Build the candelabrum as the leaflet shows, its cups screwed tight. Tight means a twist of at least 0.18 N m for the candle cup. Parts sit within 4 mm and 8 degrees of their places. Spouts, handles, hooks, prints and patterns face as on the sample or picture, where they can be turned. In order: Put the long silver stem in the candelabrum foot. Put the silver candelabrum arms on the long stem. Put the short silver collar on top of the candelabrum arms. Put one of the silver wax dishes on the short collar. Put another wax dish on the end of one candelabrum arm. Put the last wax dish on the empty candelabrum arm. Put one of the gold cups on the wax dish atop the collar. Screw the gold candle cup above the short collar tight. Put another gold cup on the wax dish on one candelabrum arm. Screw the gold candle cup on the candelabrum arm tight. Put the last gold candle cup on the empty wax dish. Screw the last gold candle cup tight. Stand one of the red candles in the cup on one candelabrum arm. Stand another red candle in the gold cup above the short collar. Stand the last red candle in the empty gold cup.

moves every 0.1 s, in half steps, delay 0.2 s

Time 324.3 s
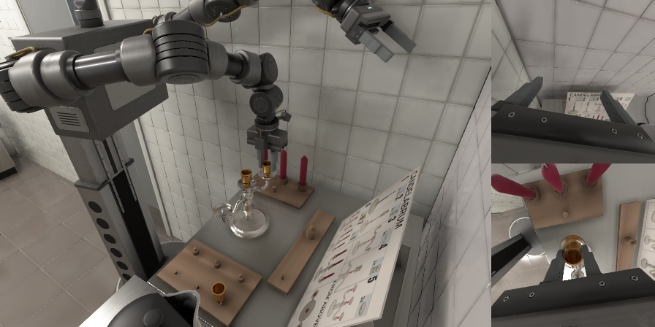C533 R510616430500600500578500438031e467522393 L581531407559553439429498430110e484502475

R498498499501616498500e499498494
R498500499500616500500e499500497
R497500501500614500500e499500497
R497498501500594500500
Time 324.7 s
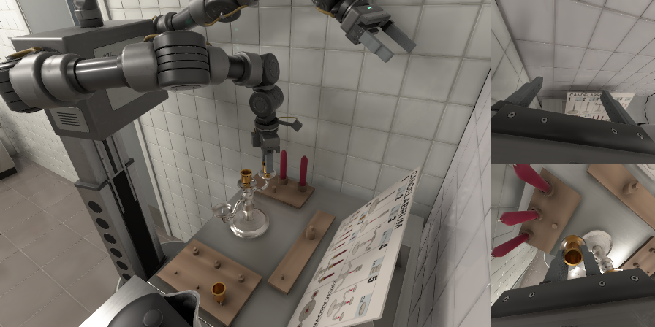C533 R510617430500600500507500400031e468526392 L581531407559553439429498430110e484502475

R497498501500574500500e500500500
R497498501500562500500e499492502
R497498501500558500500
R497498501500558500500e500496500
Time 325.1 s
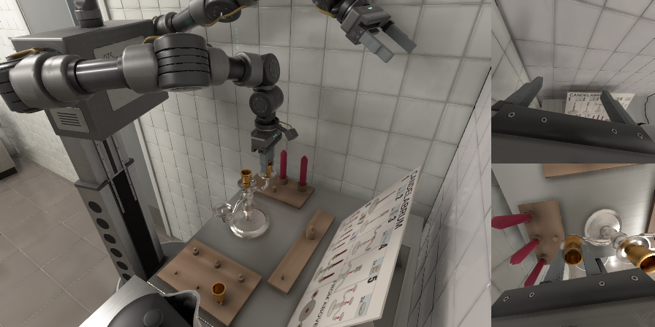C533 R510617430500600500447500415031e468527391 L581531407559553439429498430110e484503475

R497498501500558500500
R497498501500558500500e500500500
R497498501500560500500e500500500
R497498501500560500500e499492502
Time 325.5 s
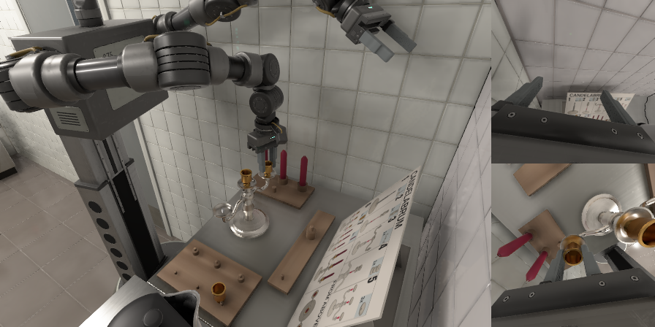C533 R510617430500600500420500440031e468526392 L581531407559553439428498430110e484502475

R497498501500560500500
R497500501500560500500
R497498501500482500500
hold
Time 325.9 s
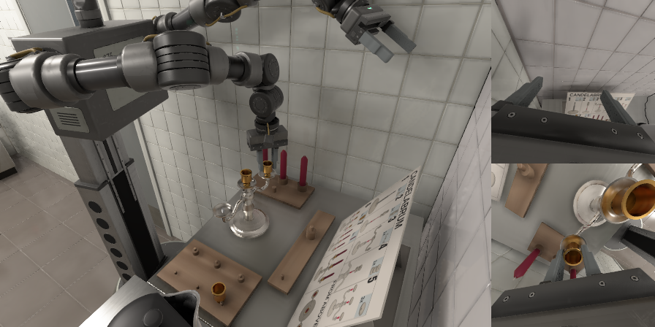C533 R510617430500600500403500477031e468526392 L581531407559553439429498430110e484503475

hold
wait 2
R497498501500496500510
hold
hold
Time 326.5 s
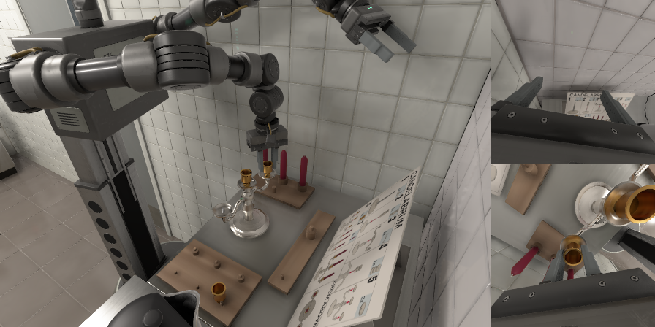C533 R510617430500600500404500471031e468526392 L581531407559553439429498430110e484503475

R500498500
hold
hold
hold
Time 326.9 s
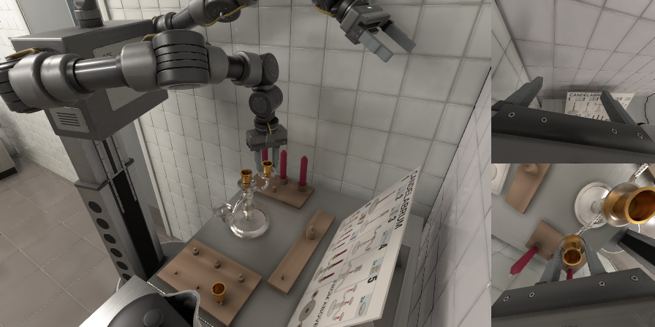C533 R510616430500600500405500470041e467526392 L581531407559553439429498430110e484503475

R499486502
R498466499
R495440492500498500500e489444491
R490426479500494500503e483426482
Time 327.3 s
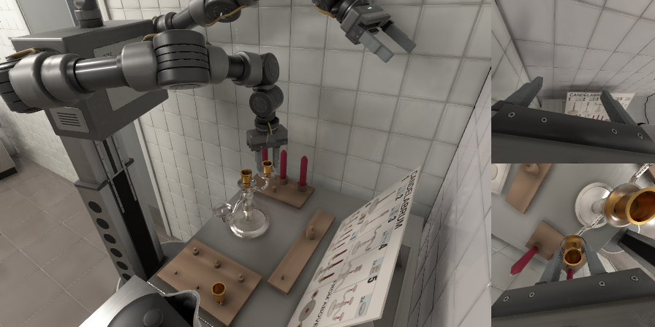C533 R510616430500600500405500470041e467525392 L581531407559553439429498430110e484503475

R481428455500490500500e477434457
R472444432500484500504e472452432
R467468410500478500500e466468415
R462490400500474500506e462480407
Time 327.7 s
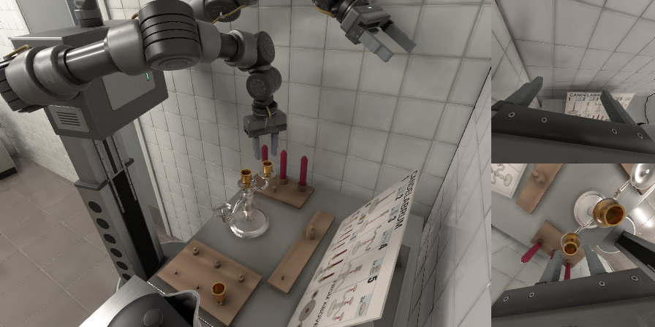C533 R509604427500600500406500467041e464513387 L581531407559553439429498430110e484502475

R458510395499472502500e460494406
R458520395499472502500e459498412
R458530398500472500500
R459536403500472500504
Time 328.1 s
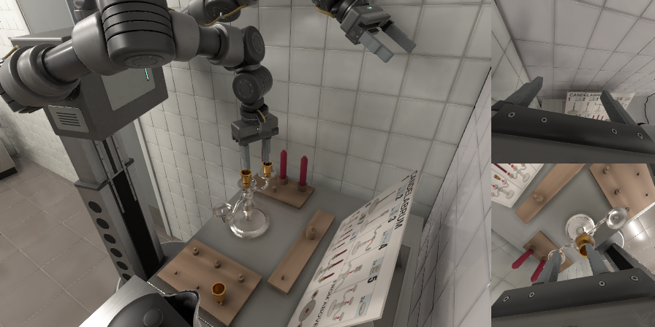C533 R502599409501600500412501452047e457508369 L581531407559553439429498430110e484502475

R459542403500472500500
R461546404499472502500
R462550403499472502500
R465552406500472500504e457522444
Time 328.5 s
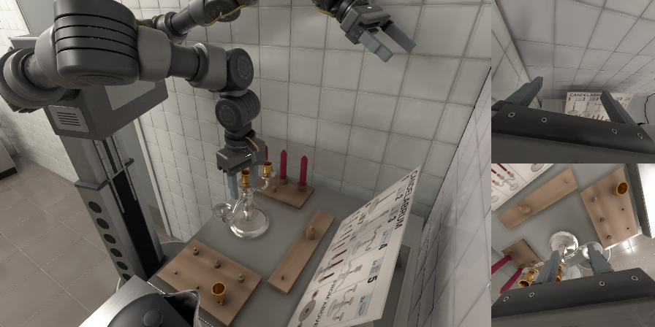C533 R493606386501600500425501434051e448511352 L581531407559553439429498430110e484502475

R462554410500472500500e455534443
R464556411500474500500e452548441
R465560414500478500500e455552448
R467562418500484500500e455558452
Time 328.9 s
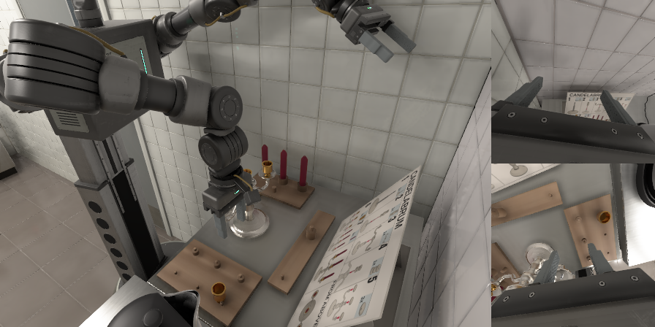C533 R485617366500600500440500420055e439517340 L581531407559553439429498430110e484502475

R473558431500490500500
R480552449
R489536472498498499500
R493524489
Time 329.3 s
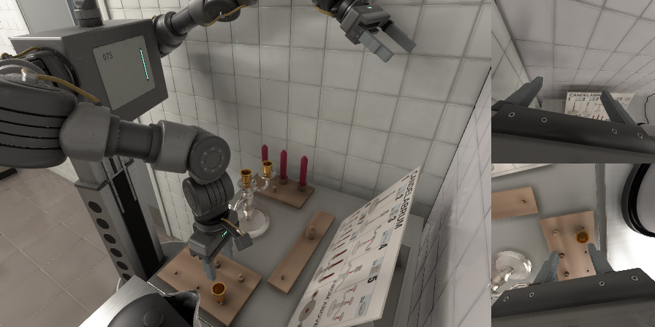C533 R478629350500600501450500413055e430528330 L581531407559553439429498430110e484502475

hold
R500504500
hold
hold
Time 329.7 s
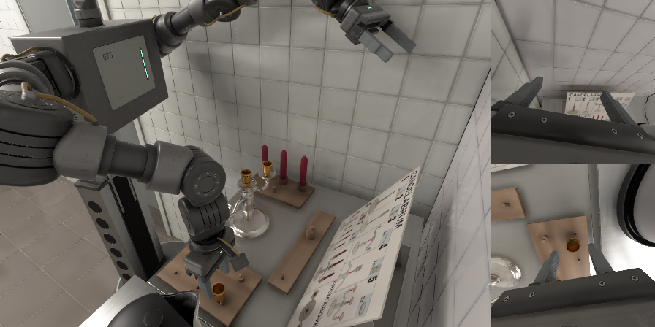C533 R477635346500600500451500413055e429532328 L581531407559553439429498430110e484502475

hold
R502510501500502500500
R503524499500504500500
R501538498
R501542498
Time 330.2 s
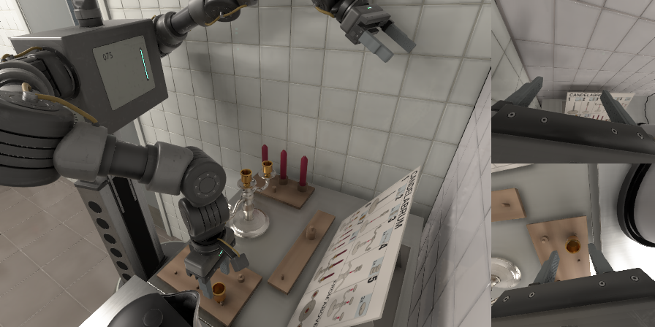C533 R477636346500600500451500413055e429532329 L581531407559553439429498430110e484502475

R500536500
R500522500
R499508502
R499502502
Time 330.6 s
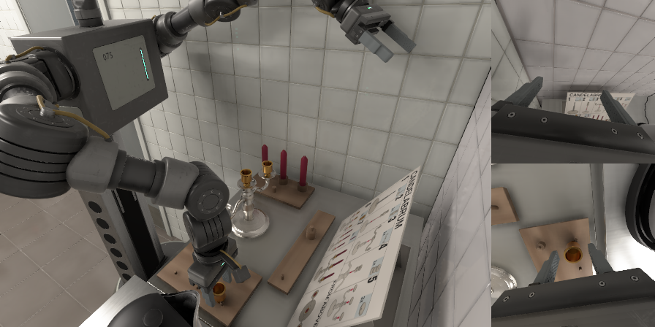C533 R477644345500600500450500414055e431538330 L581531407559553439429498430110e484502475

hold
R500500500500500500460
R500500500500500500460
R500500500500500500460
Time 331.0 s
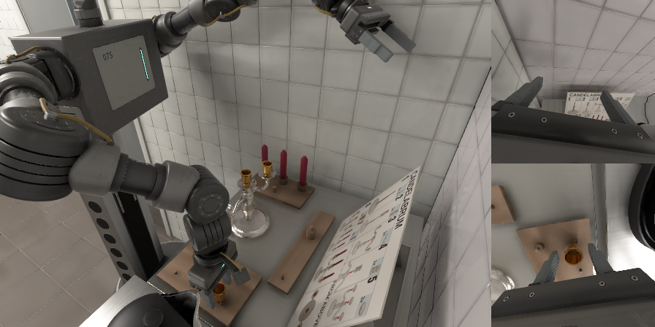C533 R477645345500600500450500414055e431538330 L581531407559553439429498430110e484502475

R500500500500500500460
R500498500500500500490
R500498500500500500490
R500500500500500500490
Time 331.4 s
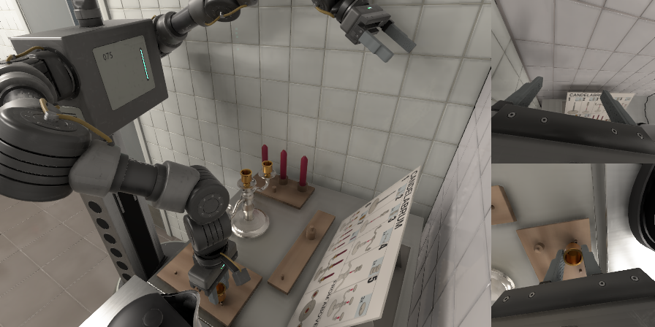C533 R477645345500600500450500414032e431538330 L581531407559553439429498430110e484502475

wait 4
R501484503
R501466503500496500500
R501444510500478500500
R499430521500454500500
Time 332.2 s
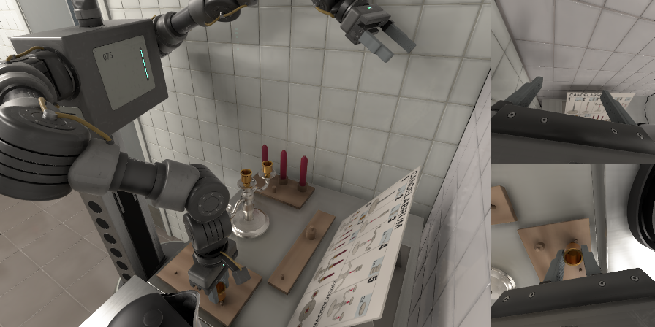C533 R477643345500600500450500414031e431538330 L581531407559553439429498430110e484502475

R499434528500432500500e496458500
R500446531500418500500
R501458532500410500500
R501460532500410500500
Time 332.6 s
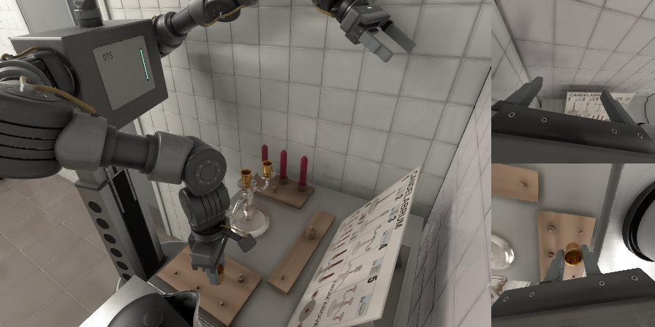C533 R477631350500600500483500401031e429530329 L581531407559553439429498430110e484502475

R499464535500410500500
R501464536500410500500
R500466538500410500500e508480510
R500468538500410500500e508482510
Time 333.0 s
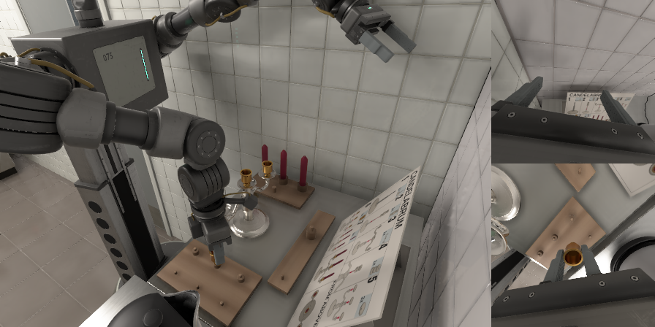C533 R477623356501600500546500411031e431523331 L581531407559553439429498430110e484502475

R500468538500408500500
R500470538499410502500
R500472540499410502500
R502472542500410500500
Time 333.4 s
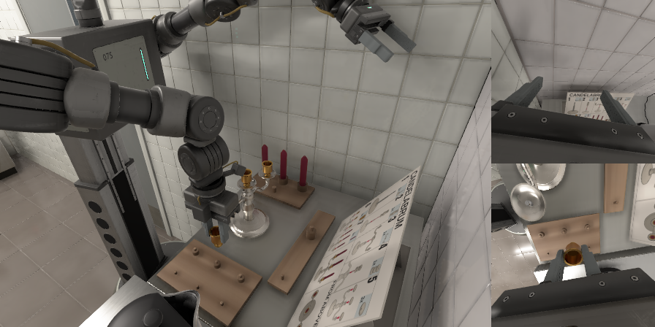C533 R477616364501600500590499457031e432518333 L581531407559553439429498430110e484502475

R501472543502410501500
R499474542502410501500
R498478544500410500500e517468530
R500480545500410500500
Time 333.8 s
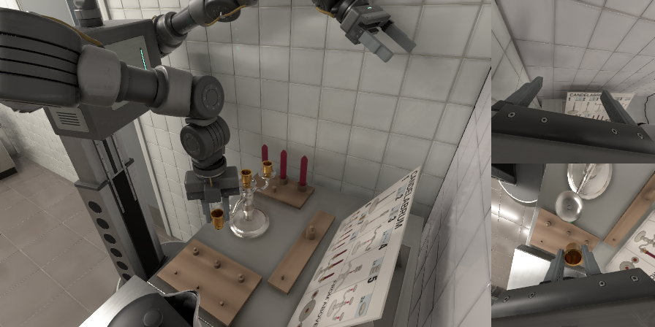C533 R478611372500600500598500519031e436512338 L581531407559553439429498430110e484502475

R501484550500414500500
R502490556500420500500
R500506552500440500500
R500520545500462500500e531490541
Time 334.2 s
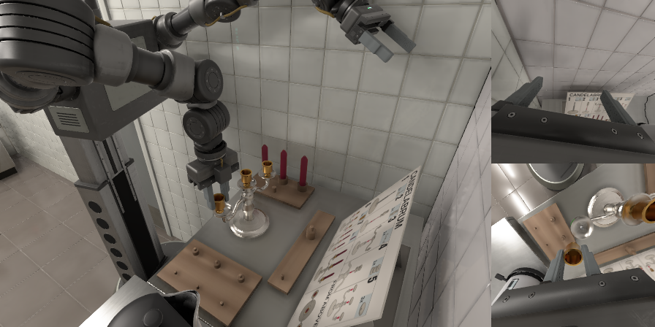C533 R478607382500600500568500573031e439506344 L581531407559553439429498430110e484503475

R499526528502482501500e525494532
R500520512
R499512502
hold
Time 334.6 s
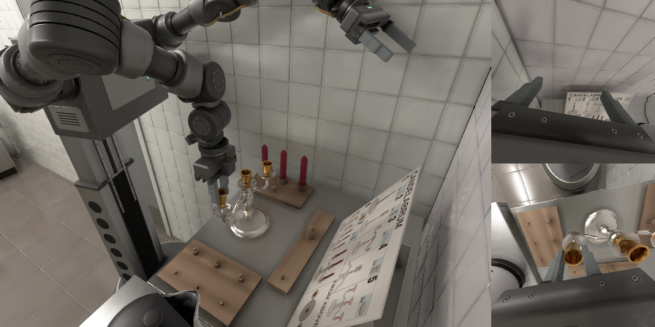C533 R478611390499600500548500587031e445505351 L581531407559553439429498430110e484502475

hold
hold
R502498501498500499500
hold
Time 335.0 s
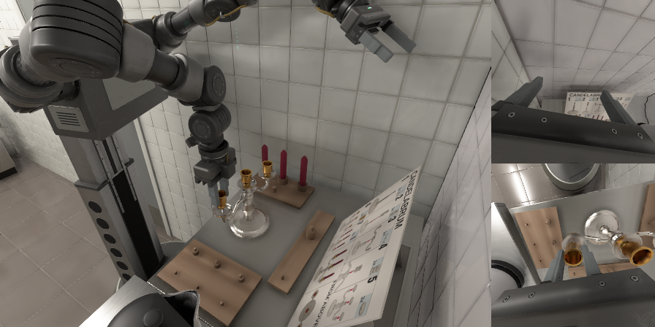C533 R478612390500600501549500587031e446506351 L581531407559553439429498430110e484502475

hold
R500502500
R500506500
R499508502
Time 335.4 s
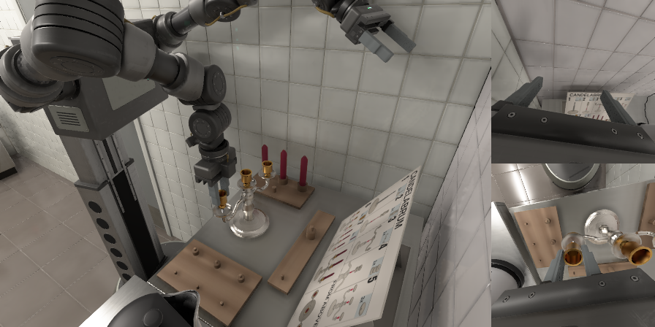C533 R478612390500600500549500587031e446506352 L581531407559553439429498430110e484502475

R501510503
R502510501e504502505
R500510500e505500508
R500510500e504500505
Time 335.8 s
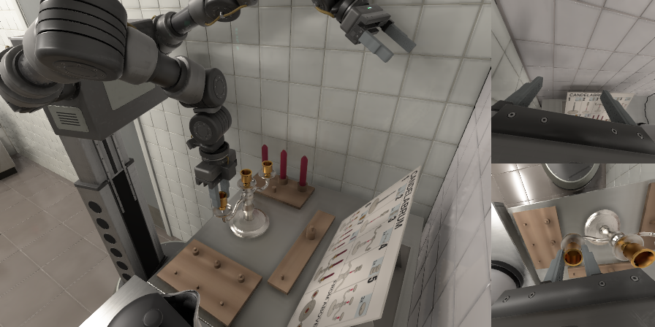C533 R478613390500600500549500587031e446507352 L581531407559553439429498430110e484502475

R498510499e503504502
R498508499e503504502
R498504499
R498500499
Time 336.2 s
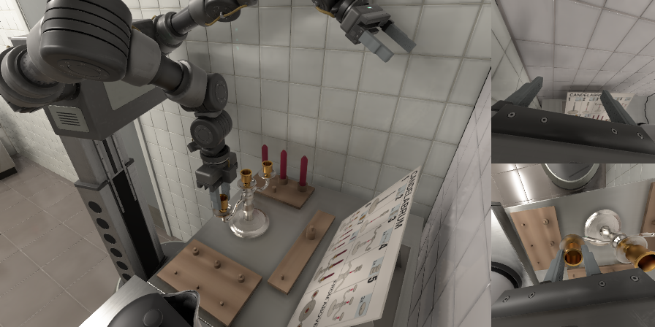C533 R478616390500600501549499587031e447507353 L581531407559553439429498430110e484502475

hold
hold
hold
hold
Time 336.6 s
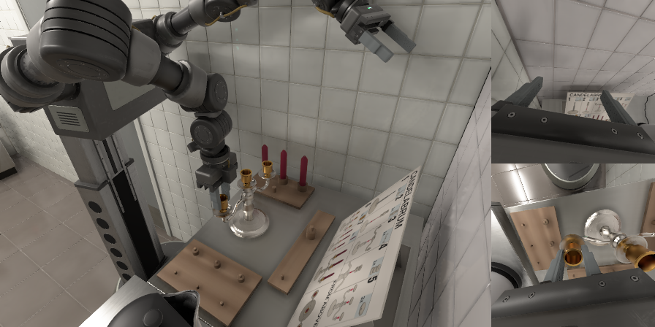C533 R478616390500600500549500587031e447507353 L581531407559553439429498430110e484502475

hold
R500500500499548502500
R500500500499596502500
R500500500500620500500
R500500500500620500500
R500500500500620500500e498512492
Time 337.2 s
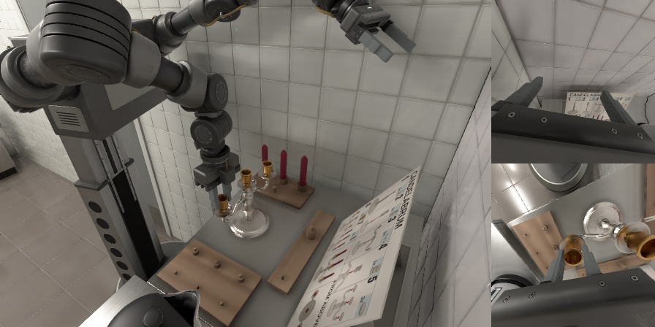C533 R478616390500600500566500575031e447509352 L581531407559553439429498430110e484502475

R500500500500622500500
R500500500500622500500
R500500500500620500500
R500500500502620501500e499510494
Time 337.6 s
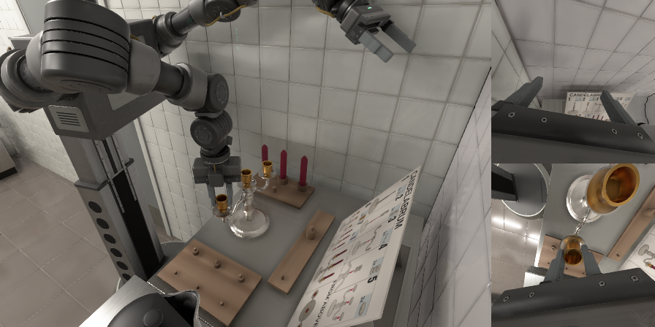C533 R478616390500600500599500488031e447512350 L581531407559553439429498430110e484502475

R500500500500620500500
R500500500500620500500
R500500500502622501500
R500500500500622500500
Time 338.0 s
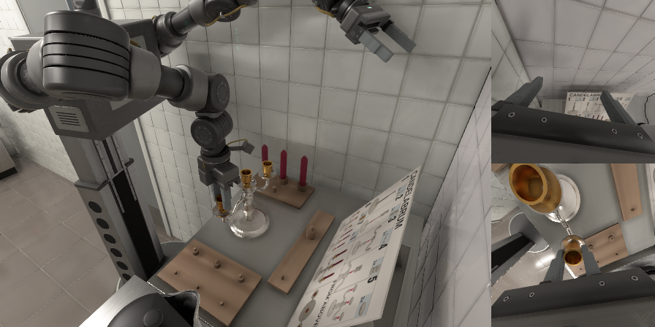C533 R478616390500600500557500418031e447515349 L581531407559553439429498430110e484502475

R500500500500622500500e499514494
R500500500500622500500
R500500500500622500500
R498500499501620498500
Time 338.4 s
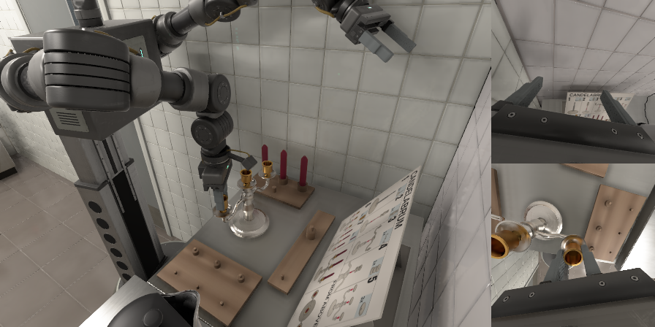C533 R478616390500600500475500403031e446519347 L581531407559553439429498430110e484502475

R498500499501620498500e498512496
R498500499500622500500
R500500500500622500500e500498500
R500500500501622498500e501492506
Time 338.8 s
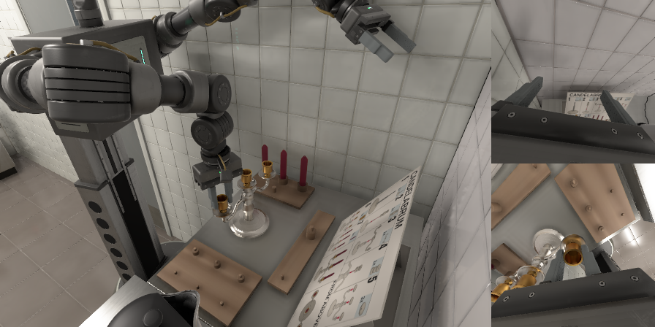C533 R478616390500600500410500455031e446522345 L581531407559553439429498430110e484502475

R500500500500620500500
R500500500500620500500
R500500500500622500500e500500500
R500500500500622500500e501486506
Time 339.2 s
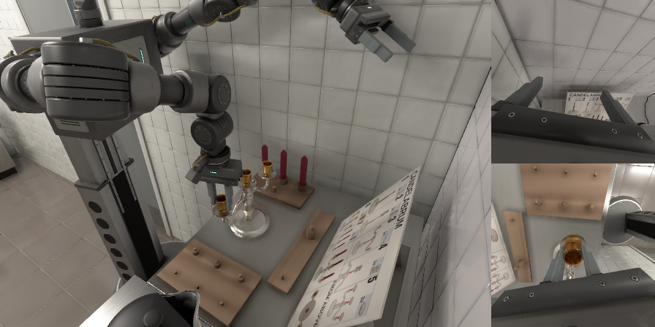C533 R478616390500600500408499538031e446521345 L581531407559553439429498430110e484502475

R499500502498622499500
R499500502500622500500
R500500500500614500500
R500500500500574500500e502506501
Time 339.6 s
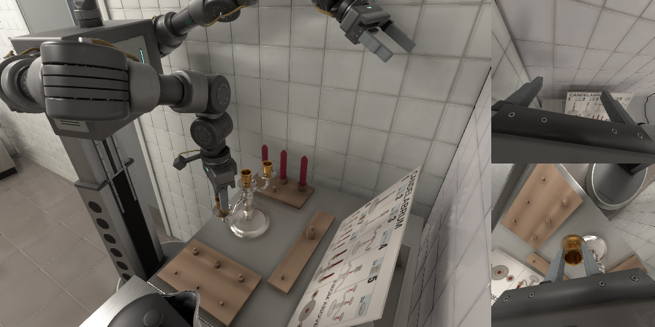C533 R478616390500600500469500595031e446521345 L581531407559553439429498430110e484503475

hold
hold
R500500500500500500500
hold
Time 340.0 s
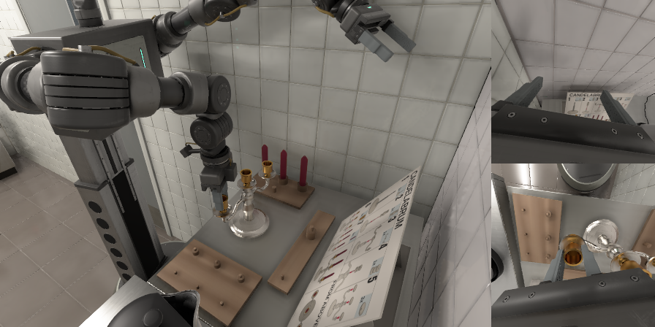C533 R478616390500600500522500597031e446523345 L581530407559553439429498430110e484502475

R500500500500502500510
hold
hold
hold
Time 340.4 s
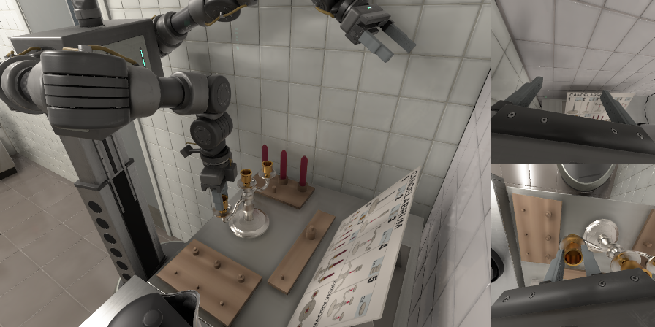C533 R478616390500600500523500597031e445523345 L581531407559553439429498430110e484502475

hold
hold
R499500502500474500500
R500500500500430500500
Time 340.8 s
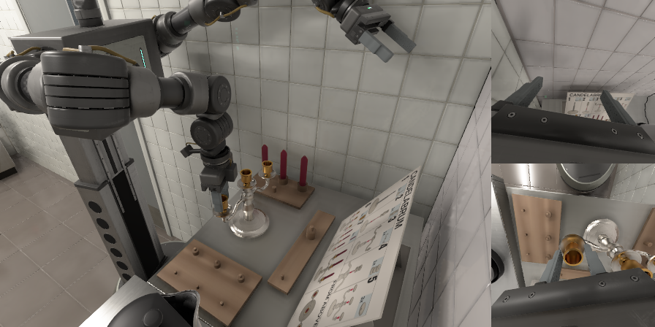C533 R478616390500600500523500597041e445523345 L581531407559553439429498430110e484502475

R500498500500396500500
R500498500498384499500e504482509
R500500500498380499500
R500500500500382500500
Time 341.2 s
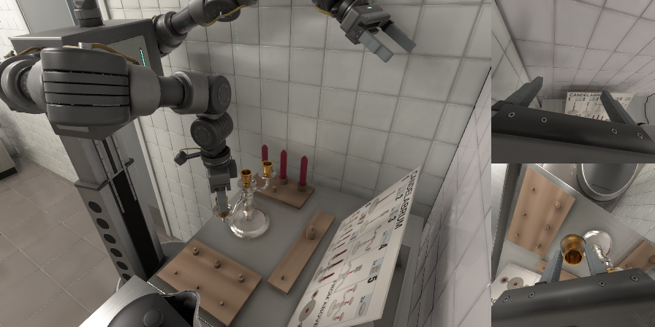C533 R478616390500600500472500596041e446522345 L581531407559553439429498430110e484502475

R500500500500382500500e502484508
R500500500500382500500
R500498500500380500500
R500498500500382500500e502484508
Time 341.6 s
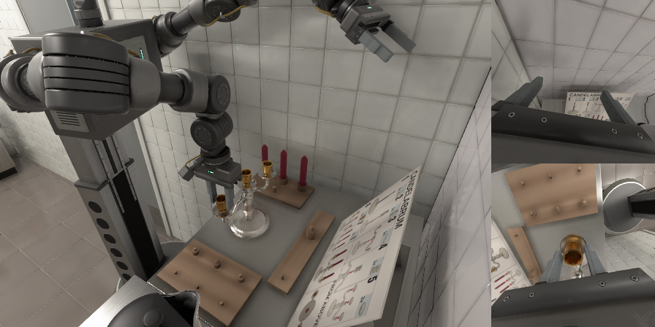C533 R478616390500600500410500543041e446519346 L581531407559553439429498430110e484502475

R499500502500382500500
R500500500500380500500
R500500500500382500500e502484508
R500500500500382500500
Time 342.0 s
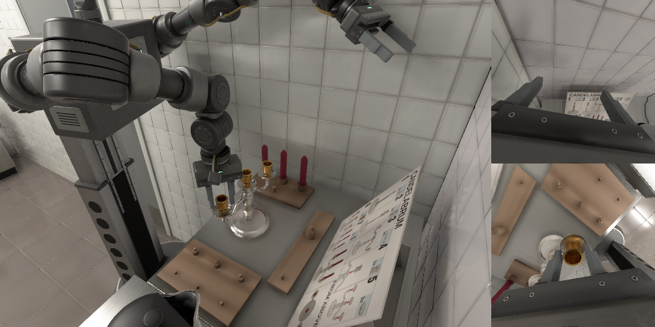C533 R478616390500600500408500462041e446516348 L581531407559553439429498430110e484502475

R500498500500380500500
R500498500500382500500e502482508
R499500502501382498500
R499500502500382500500e500498500
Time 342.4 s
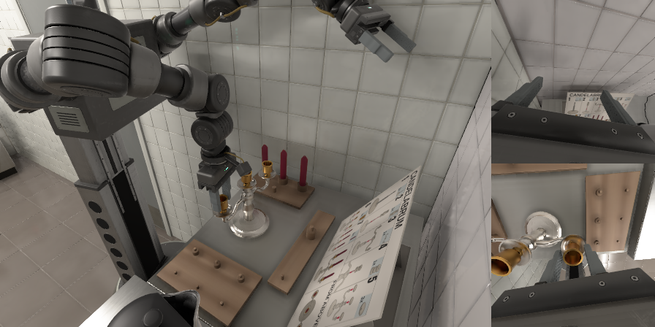C533 R478616390500600500467500406041e447513349 L581531407559553439429498430110e484502475

R500500500500382500500
R501500498500382500500
R500500500500382500500e500500500
R497500501500382500500e499508494
